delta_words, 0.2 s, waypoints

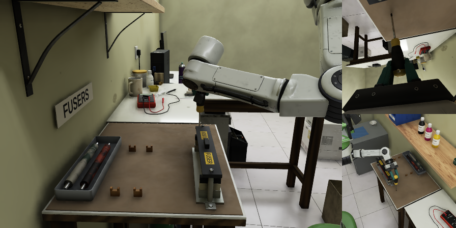R 101 218 941, 3 62 79, -100 0 4, 32. Base. Camera 398, 0 31 95, 100 0 0

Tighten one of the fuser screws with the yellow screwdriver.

R down 3 tipnear 9 close 4 B500500500
